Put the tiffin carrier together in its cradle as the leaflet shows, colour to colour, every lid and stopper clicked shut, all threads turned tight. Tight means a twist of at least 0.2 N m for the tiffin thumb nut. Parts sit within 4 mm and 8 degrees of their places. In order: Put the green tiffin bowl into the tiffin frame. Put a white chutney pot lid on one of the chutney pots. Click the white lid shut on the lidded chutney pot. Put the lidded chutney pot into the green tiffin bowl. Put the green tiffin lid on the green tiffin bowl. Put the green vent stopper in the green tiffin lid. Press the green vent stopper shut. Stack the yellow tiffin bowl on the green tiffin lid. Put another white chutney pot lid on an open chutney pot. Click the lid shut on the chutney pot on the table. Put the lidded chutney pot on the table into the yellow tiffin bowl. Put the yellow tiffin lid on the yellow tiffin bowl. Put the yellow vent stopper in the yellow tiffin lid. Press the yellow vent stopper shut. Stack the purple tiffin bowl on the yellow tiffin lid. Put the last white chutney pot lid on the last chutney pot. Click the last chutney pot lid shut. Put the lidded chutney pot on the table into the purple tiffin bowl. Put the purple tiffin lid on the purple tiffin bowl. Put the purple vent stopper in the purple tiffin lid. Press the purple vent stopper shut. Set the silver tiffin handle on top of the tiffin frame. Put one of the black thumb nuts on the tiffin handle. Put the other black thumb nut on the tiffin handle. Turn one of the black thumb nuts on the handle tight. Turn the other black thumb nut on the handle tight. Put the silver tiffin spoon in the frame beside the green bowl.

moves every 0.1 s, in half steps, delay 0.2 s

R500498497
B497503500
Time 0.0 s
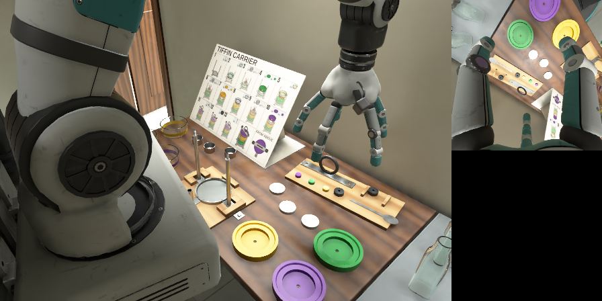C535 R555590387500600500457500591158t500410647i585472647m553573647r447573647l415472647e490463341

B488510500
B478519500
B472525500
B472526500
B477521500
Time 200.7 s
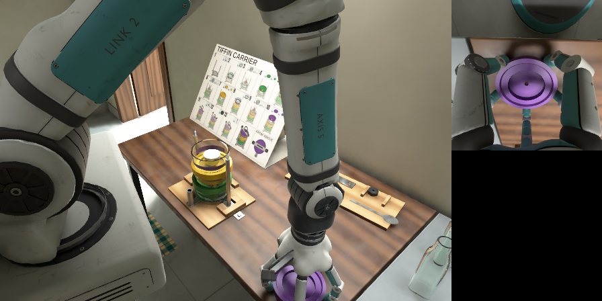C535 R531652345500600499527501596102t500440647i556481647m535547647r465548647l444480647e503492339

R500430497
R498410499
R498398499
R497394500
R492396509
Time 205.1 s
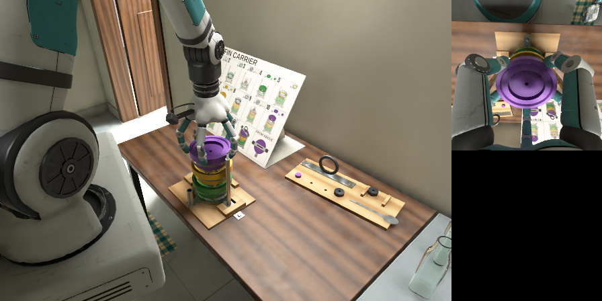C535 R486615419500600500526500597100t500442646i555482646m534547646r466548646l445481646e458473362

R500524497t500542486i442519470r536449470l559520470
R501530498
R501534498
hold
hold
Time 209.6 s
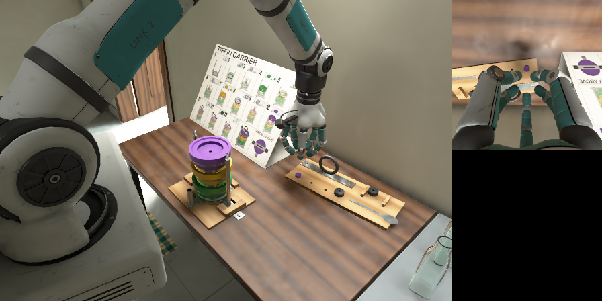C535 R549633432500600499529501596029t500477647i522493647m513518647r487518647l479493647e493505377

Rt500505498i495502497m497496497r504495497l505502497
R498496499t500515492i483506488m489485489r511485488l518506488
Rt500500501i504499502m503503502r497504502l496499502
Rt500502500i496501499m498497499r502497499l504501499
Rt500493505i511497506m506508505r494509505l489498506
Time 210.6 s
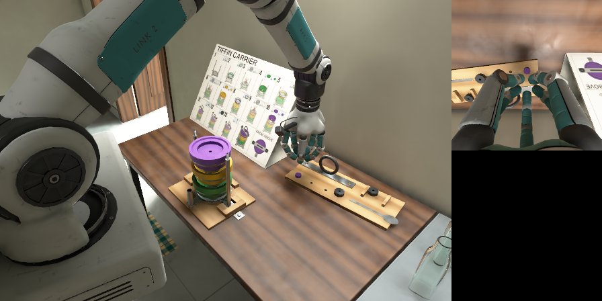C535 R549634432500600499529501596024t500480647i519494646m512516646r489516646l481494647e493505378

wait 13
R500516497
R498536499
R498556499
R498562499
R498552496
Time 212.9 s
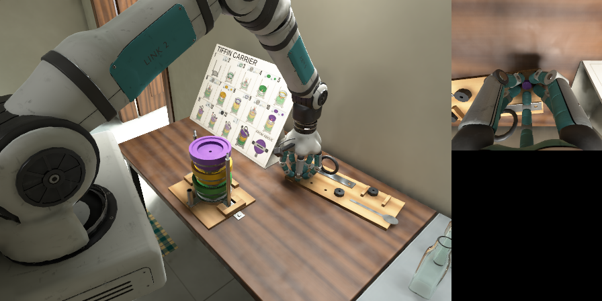C535 R549650432500600500529500596025t500480647i520493646m512517647r488517647l481494647e497515381

Rt500505500i496502500m497496500r503496500l505501500
Rt500505500m497496500r503496500l505501500
Rt500505500i495502500m497495500r503495500l505501500
Rt500505500i495501500m497496500r503496500l505501500
Rt500501500i495501500m499499500
Rt500504498i496501497m497496497r503496497l505502497
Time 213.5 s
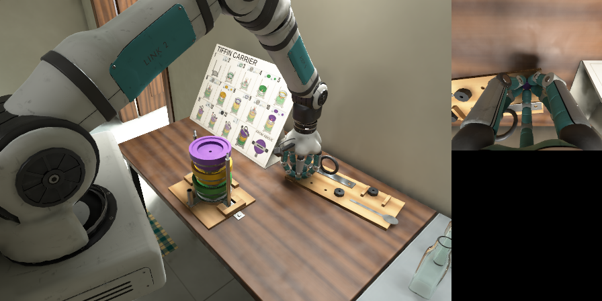C535 R549650432500600500529500596014t500485648i515495647m509513648r491512648l486495648e497515381

Rt500505496i494502495m496494495r504494495l506502495
Rr504495496
hold
Ri495502497m496495497l505502497
Rr503496497
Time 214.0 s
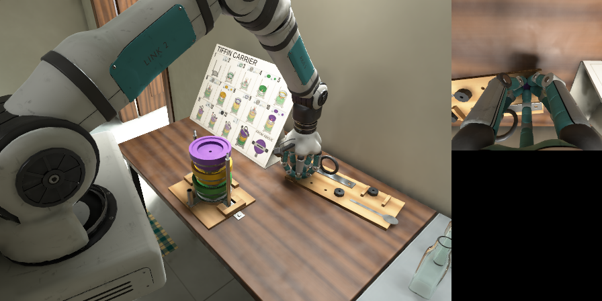C535 R549650432500600500529500596013t500485646i514495646m509512646r492511646l487496646e497515381

hold
R497488497
R497470497
R488450496
R468436492
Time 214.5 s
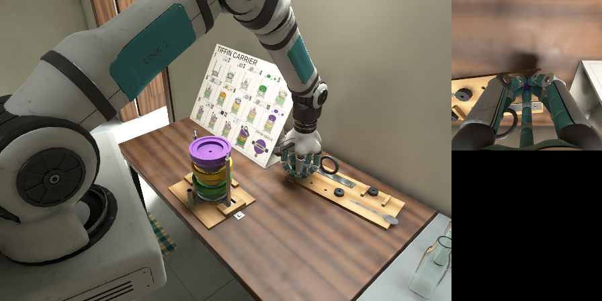C535 R549646432500600500529500596013t500486646i514496646m509512646r492512646l487496646e497513381

R445432486
R429430483
R420432481
R417434481
R418436480
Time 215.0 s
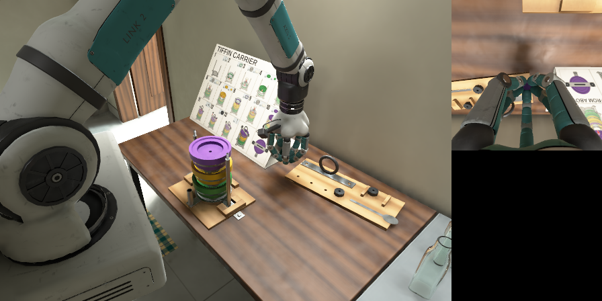C535 R531628428500600500529499596013t500486646i514496646m509512646r492512646l487496646e485495375

R418436480
R416436480
R416436480
R417436481
R418436480
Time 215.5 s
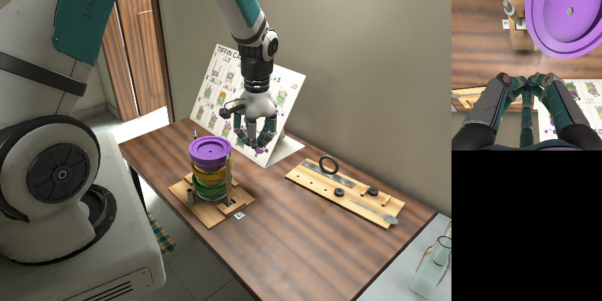C535 R511613424501600501529499596013t500486646i514496646m509512646r492512646l487496646e468478365

R420438481
R421440482
R431448483
R449460487
R471476492
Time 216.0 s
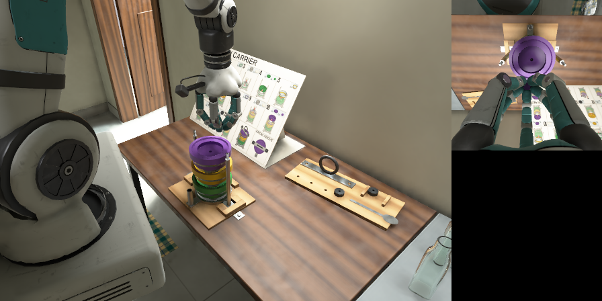C535 R490597420501600500529499596013t500486646i515496646m509512646r492512646l487496646e453468351

R488490496
hold
Rt500504498m497494497r504495497l505501498
hold
hold
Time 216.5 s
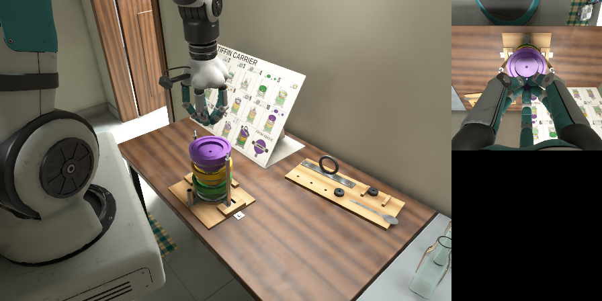C535 R486594419500600500529500596013t500486646i514496646m509512646r492512646l487496646e451467348

hold
hold
R501518498
R501540498
R501562498
R500574497
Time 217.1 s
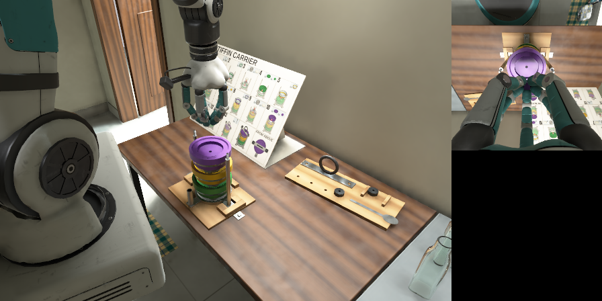C535 R486598419500600500529500596013t500486646i515496646m509512647r492512646l487496646e452468350

R500566497
R500548497
R500530497
R498518496
R498508499
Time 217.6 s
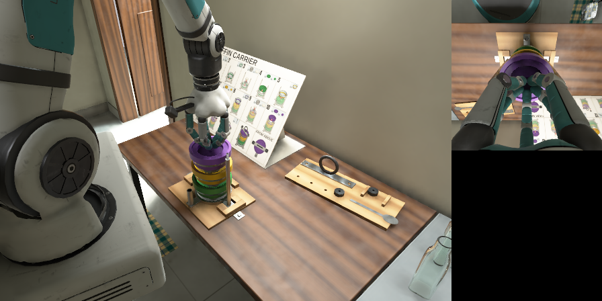C535 R486614419500600500529500596013t500486646i515496646m509512647r492512646l487496646e457473360

hold
hold
Rt500503498i496501498m497496497r502497498l504501498
Rt500501499i499500499m499499499r501499499l501500499
Rt500499500i501500500m500501500r500501500l499500500
Rm501501500r500501500
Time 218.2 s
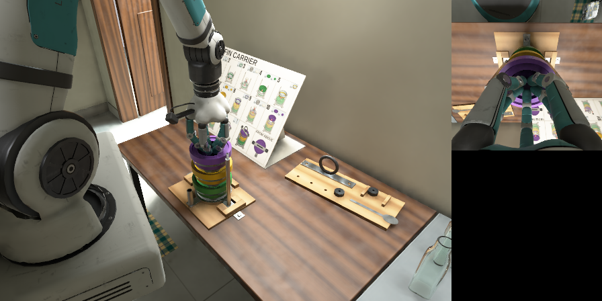C535 R486615419500600500529500596013t500485646i515495646m509512646r492511646l487495646e458473361

Rt500499500i501500500r499501500l499500500
Rt500499500i501500500m501501500r499501500l499500500
Rt500498500i503499500m502502500r498502500l497499500
Rt500498500i502499500m501502500r499502500l498499500
R500498497i501500500r499502500l498499500
Rt500499500r499501500
R500496497l499500500
R500486497l499500500
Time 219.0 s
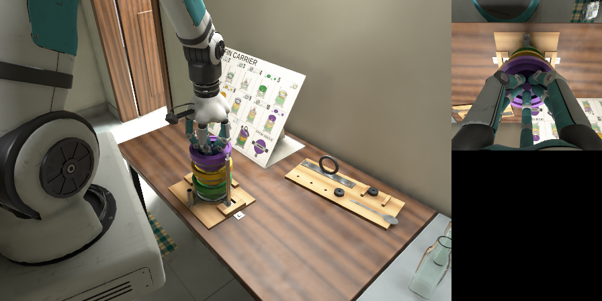C535 R486615419500600500529500596020t500482646i518494646m511515646r490515646l483494646e458473361

R498476499
R498480499
hold
R500498497
hold
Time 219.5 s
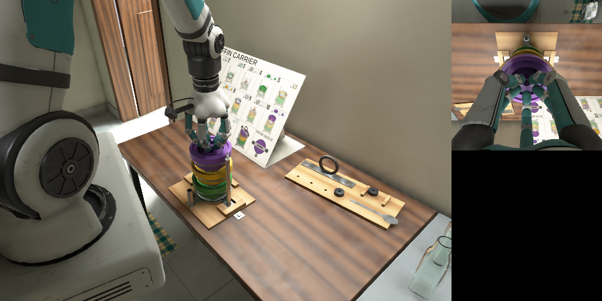C535 R486612419500600500529500596021t500481646i518495646m511515646r489515646l482494646e457472359

Rt500501500m499499500r501499500l501501500
Rt500505500i496501500m497496500r502497500l504502500
hold
Rt500505500m497496500r503497500l505501500
Rt500505500i496501500m497496500r503496500l505501500
Rt500505500i496501500m497496500l505501500
Rt500505500m497496500r503496500l505502500
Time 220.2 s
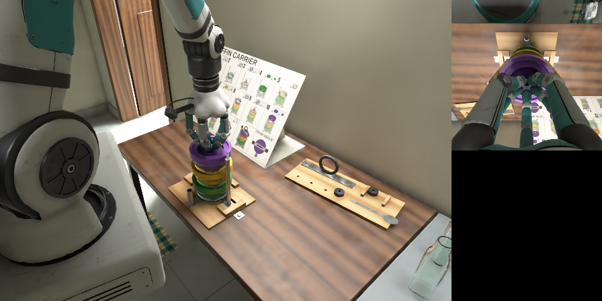C535 R486612419500600500529500596010t500487647i514496646m508511647r492512646l487496647e457472359

Rt500505500i495501500m496495500r503496500l506502500
Rt500506500i495502500m495494502r503495500l507502501
Rt500506499i494502500m495494501r505493501l508502501
R500500497i492503501
R500510497t500507496i491502498m494491495r506492496l510503496
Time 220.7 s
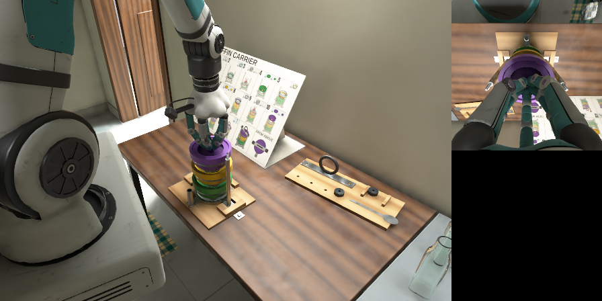C535 R486612419500600500529500596005t500491649i512497649m506509652r493510650l489497651e457472359

R500518497t500508496i492502495m493491495r506492493l512503495
R498524496
R498532496t500516491i481506486m486481487r513483486l524508487
R498532496t500524485i471510477m478471477r519474477l536511476
R498532496t500527481i466511471m475466470r522470471l542513469
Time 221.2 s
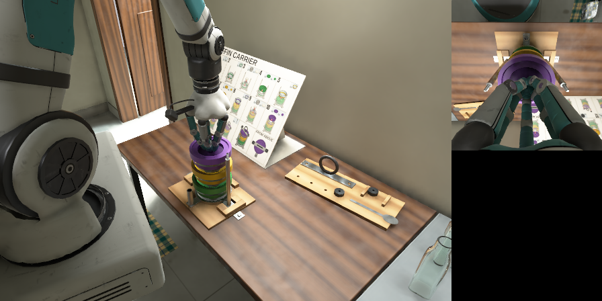C535 R486613419500600501529499596003t500491649i511496649m505507651r494509649l491497652e457473360

Rt500531477i463512466m472462463r524467465l545514463
hold
R498528496t500530478i464512467m473464465r523469466l544514464
R498514496t500519485i474508478m481475477r516478477l532510476
R497492497t500499495i496501492m497496492r502497492l503501494
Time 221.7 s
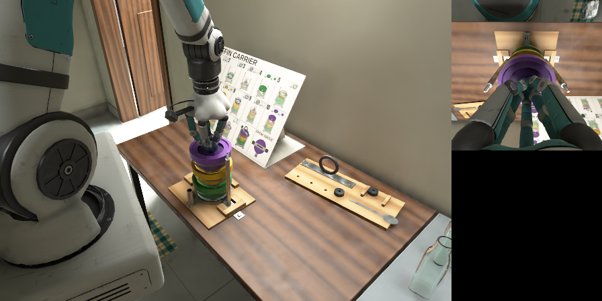C535 R486613419501600501529499596000t500493648i509497648m504505650r495507648l492498651e457473360

R498456499t500484498i512496498m509514497r492512498l485495497
R500426497t500483500i514496500m512518499r491513500l481493499
R499424494m510514499l486496497
R498442496
R500468497
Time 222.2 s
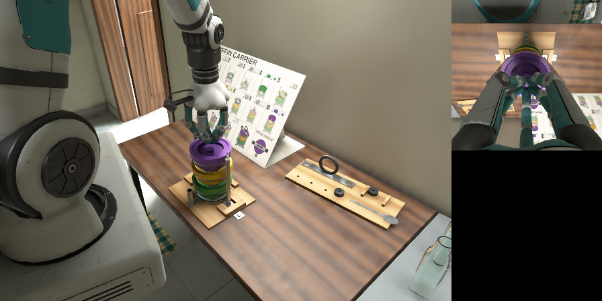C535 R486601419500600500529500596028t500477646i521493646m513518648r487518646l478493648e453469352

Ri501500500
hold
hold
hold
hold
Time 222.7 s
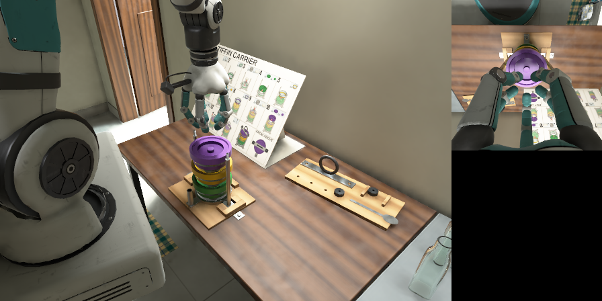C535 R486597419500600500529500596033t500475647i524492647m515520647r485520647l476493646e452468350

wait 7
R498516499t500504500i496501500m498497500r503496500l503500501
R498534499m497497500l504501501
R500552497l504501500
R500562497t500508496i489504495m493491495r507490494l511504495
R500554497t500501500i499500500m499499500r500500499l502501500
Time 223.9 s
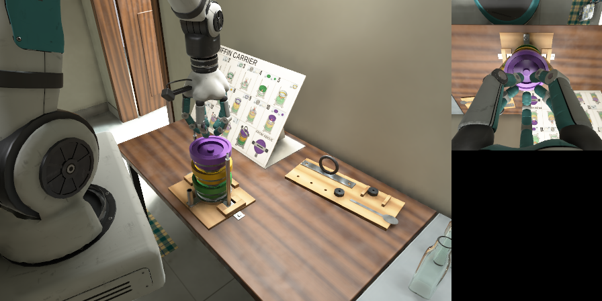C535 R486604419500600500529500596026t500479647i520493647m513518647r488517647l479493647e454470354

R500538497
R500524497
R500516497
Rt500499500i501500500
hold
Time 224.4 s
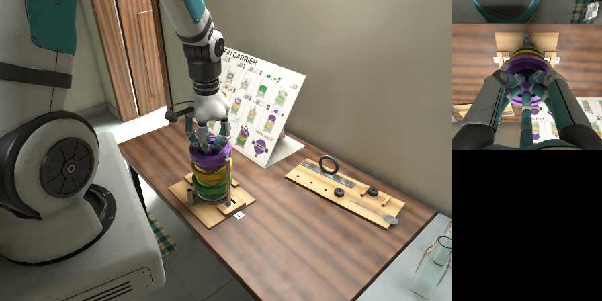C535 R486615419500600500529500596024t500480647i519494647m511516647r488516646l481494647e458473361

hold
Rt500504500i496501500m498497500r501498501l504501500
R498500499t500505500m497496500r504495501l506502500
Rt500505500i495502500m497496500r503496500
Rt500505500i495502500m497495500r504495500l506502500
R500498497t500505500i495502500m497496500r503496499l501500499
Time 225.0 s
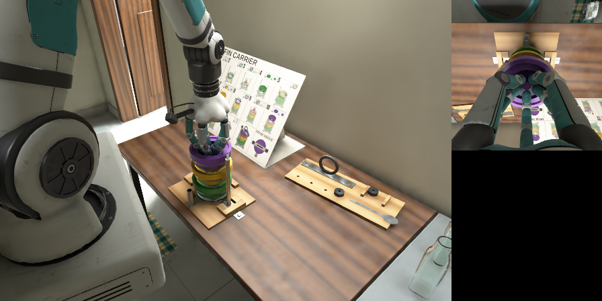C535 R486615419500600500529500596017t500484647i516495647m509513647r490514647l485495647e458473361

Rt500503498i496501497m497496497r503496497l506502496
Rt500503497i496501496m497496496r503495496l507502495
Ri497501497r503496497
Rt500502498r502497498l505502497
Rl505502498
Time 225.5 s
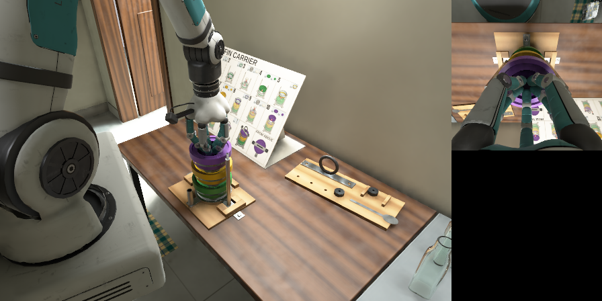C535 R486615419500600500529500596013t500485646i514495646m509512646r492512646l487496646e458473361

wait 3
R497498497
hold
R495498496
hold
hold
R500498497
hold
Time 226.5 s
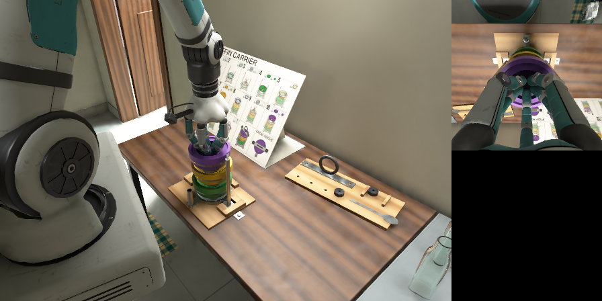C535 R486615419500600500529500596015t500484646i515495646m509513647r491513647l485495647e457473361

hold
Rt500501500i498500499m499498499r501498499l502501499
Rt500499500i499500500m499500500r500499500l500500501
Ri501500500m500501500r500501500l499500500
Ri501500500m500501500r499501500
Rt500499500i501500500m501501500l499500500
Rt500498500i502499500m501501500r499501500l498499500
Rt500495500i505498500m503504500r497504500l494498500
Rt500492500i508497500m505507500r495507500l491497499
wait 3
Rt500499501
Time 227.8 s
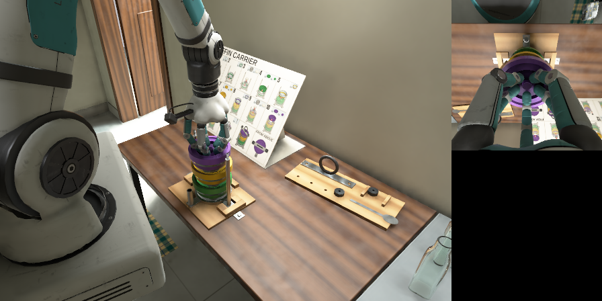C535 R486615419500600500529500596031t500476646i522493646m514519646r486519646l478493646e457473361

Ri502500501m502502501r498502501l496499502
Ri503499501m502503501
R500490497
R500476497l495498502
R500454497i501500501l498499501
R500432497m500499500r500500499l501500500
R500430497i499501500m499499500l502501499
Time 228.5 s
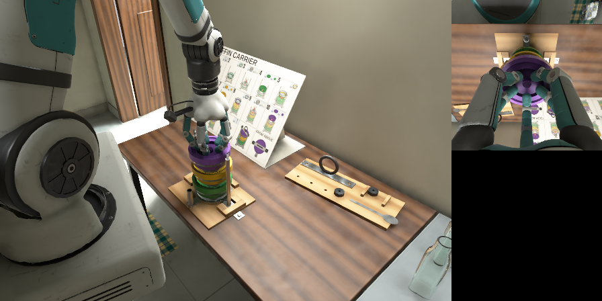C535 R486612419500600500529500596035t500475647i525492647m515521647r485521647l475492647e456471357

R498442499
R498462499
Rr500500501
R500496497
hold
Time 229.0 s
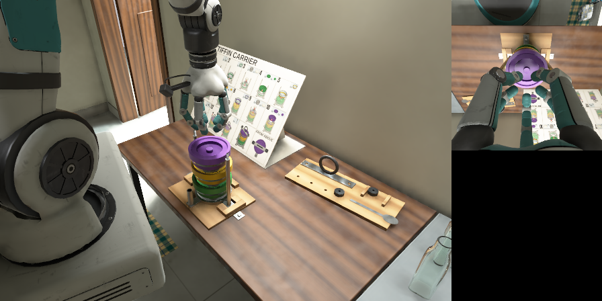C535 R486597419500600500529500596034t500475647i524492647m515520647r485520646l476492647e452468349

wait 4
Rt500503500i493502500m507510500r504494500l488496500
hold
Rm507510500l488496500
Rl494498500
hold
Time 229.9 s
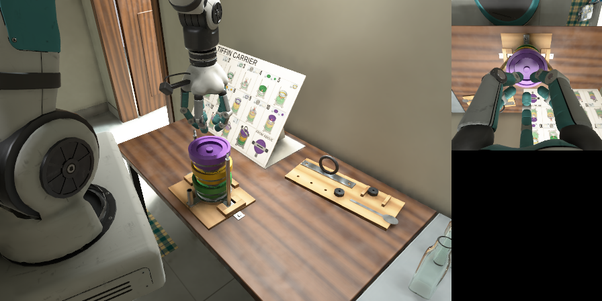C535 R486597419500600500529500596035t500477647i519494647m520528647r488516647l467490647e452468349

hold
hold
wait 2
R519504502
R540512504500498500500
R565520509
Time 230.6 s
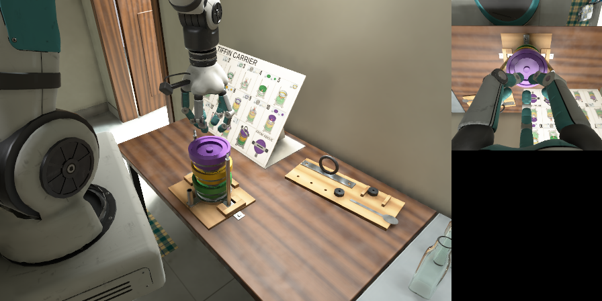C535 R487598419500600500529500596036t500478647i517495647m522531647r489515647l463488647e452468350

R585526513500496500500
R597530514
R600530514501496498500
R601530515501496498500
R601530515500494497500
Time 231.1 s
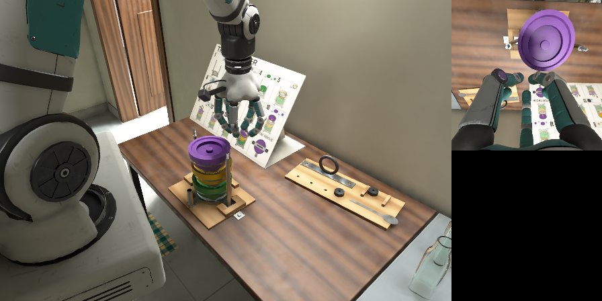C535 R513606424499600500525500597036t500478647i517495647m522531647r489515647l463488647e465475361

R600530514500494497500
R598530516501496498500
R598530516501496498500
R600530514501494498500
R600530514
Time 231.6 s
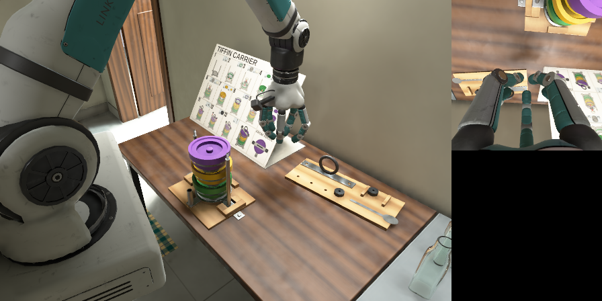C535 R540615428499600500520501598036t500478647i517495647m522531647r489515647l463488647e482489370

R598530516501496498500
R595530516500496497500
R590528514
R571520509501498498500
R549512506
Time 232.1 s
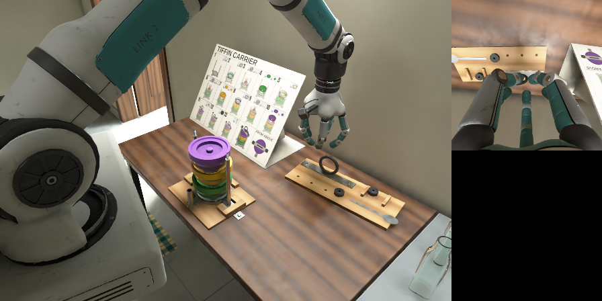C535 R564623432500600499517501598036t500478647i517495647m522531647r489515647l463488647e498508375

R524504502
hold
hold
hold
hold
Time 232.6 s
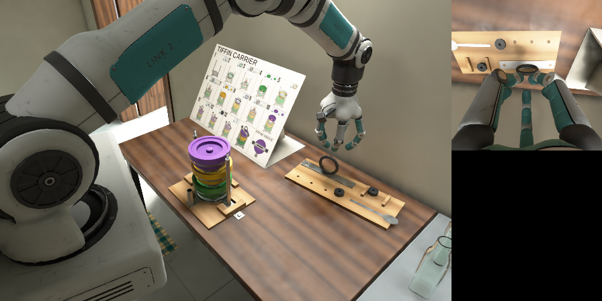C535 R571625433500600500517500599036t500478647i517495647m522531647r489515647l463488647e501514376

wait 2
R497510497
R497524497500498500500
R497540497
R497546497
R498542499
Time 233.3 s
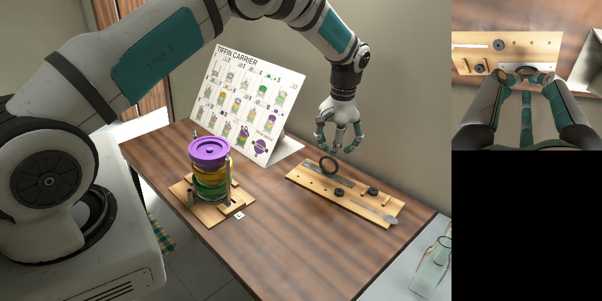C535 R571630433500600500516500599036t500478647i517495647m522531647r489515647l463488647e502517377

R500530497500500500500
R500514497
hold
hold
hold
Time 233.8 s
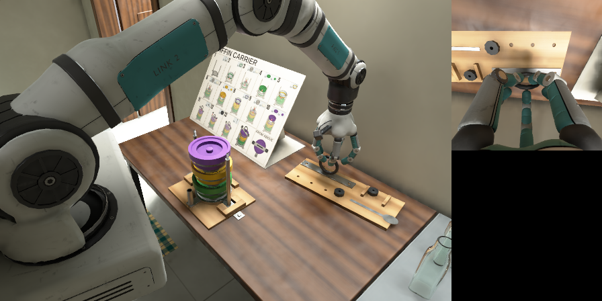C535 R570637433500600499516501599036t500478647i517495647m522531647r489515647l463488647e504521378

Rt500504500i497501500r502498500
hold
Rt500504500r502498500
Rt500504500i497501500r502498500
Rt500504500i497501500r502498500
Rt500504500r502498500
Rt500504500i497501500r502497500
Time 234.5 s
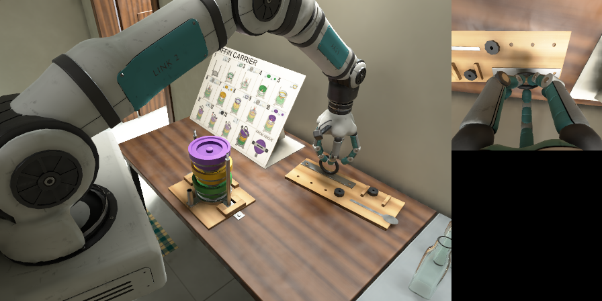C535 R570637433500600499516501599030t500484647i514496647m522531647r491512647l463488647e504521378

Rt500504500i497501500r502497499
Rt500504500r502496499
Rt500505499i496501499r503496498
Rt500505499i495501498
Rt500505499i494501497r503496498
Rt500505499i493501497
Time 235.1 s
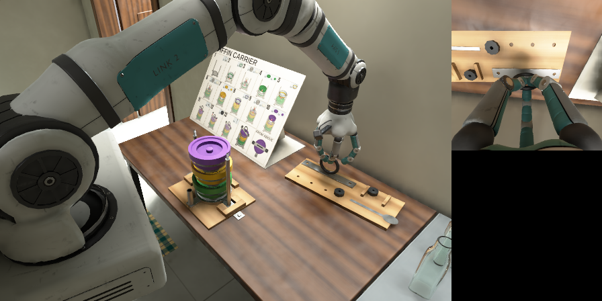C535 R571637433500600499516501599025t500489648i511497648m522531647r493510648l463488647e504521378

Rt500507498
Rt500508496i494501497
Rt500504497i495501497r503495497
Rt500502498
Rt500501498
Ri495500498
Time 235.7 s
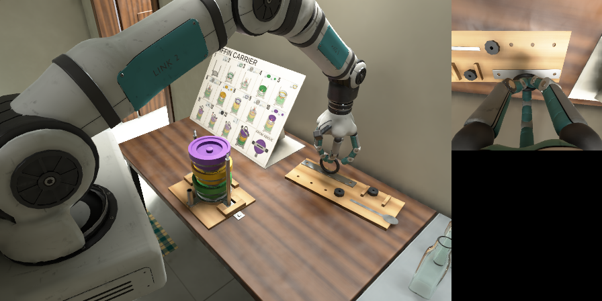C535 R570638433500600499516501599024t500491648i511498647m522531647r492511648l463488647e504521378

Rt500502499
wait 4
Rt500502499
R498496496
hold
hold
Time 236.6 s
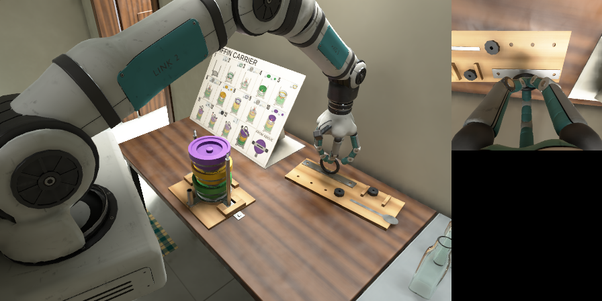C535 R570637433500600499516501599025t500490648i511498648m522531647r492510648l463488647e504521378

R498496499
R498490499
R498478499
R497460497
R495442496
R478432492500502500500
